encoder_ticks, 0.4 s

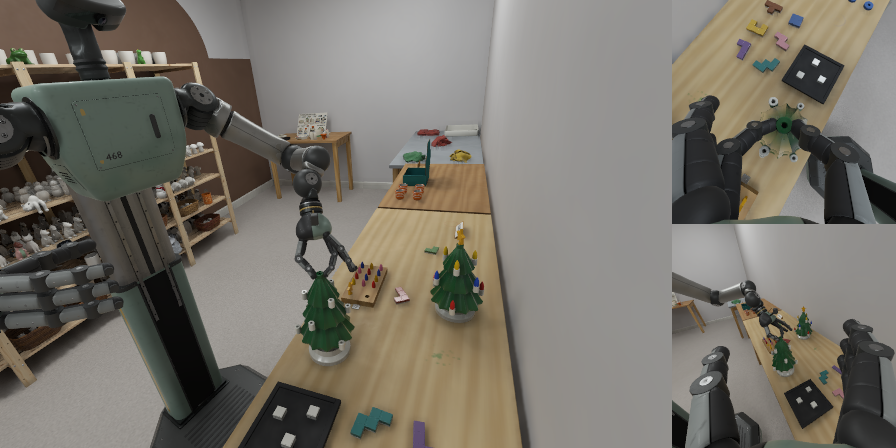R joints 21 64 -7 94 -63 50 132, 534 -281 492, 22 97 -11, 97 -23 -3, 126, tips 0 -75 145, 23 74 147, 0 74 147, -23 74 147. L joints 36 41 -40 105 -65 -28 158, 579 120 252, 39 -45 -80, -77 -64 -2, 12, tips 0 16 144, 23 -79 145, 0 -14 146, -23 -89 140. Torso joints 924. Base. Camera 1010 -387 688, -53 73 -42, 83 55 -9
2287,2771,1972,3117,1329,2617,3554,126,0,-75,145,23,74,147,0,74,147,-23,74,147,2457,2520,1594,3240,1307,1732,3843,12,0,16,144,23,-79,145,0,-14,146,-23,-89,140,924,0,0,2048

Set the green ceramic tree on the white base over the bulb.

2285,2771,1973,3118,1329,2617,3554,126,0,-75,145,23,74,147,0,74,147,-23,74,147,2456,2520,1593,3239,1310,1731,3840,0,0,-5,134,23,-79,145,0,18,128,-23,-89,140,924,0,0,2048
